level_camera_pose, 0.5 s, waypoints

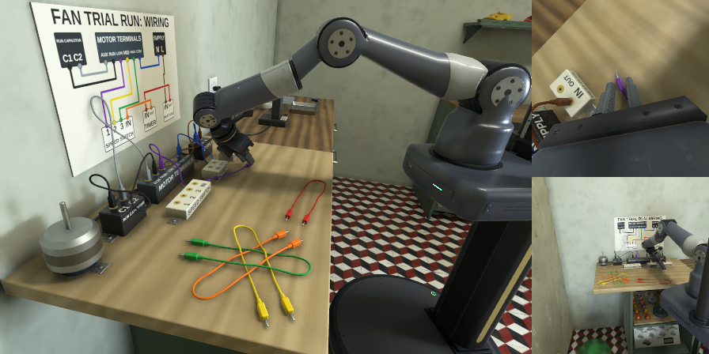R -34 363 844, 43 76 48, 74 0 -67, 22. Base. Camera 388, 3 44 90, 100 -6 0
R491591461543576548574500433022 B500500500

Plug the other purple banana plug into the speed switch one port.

R492594461543576548575500434022
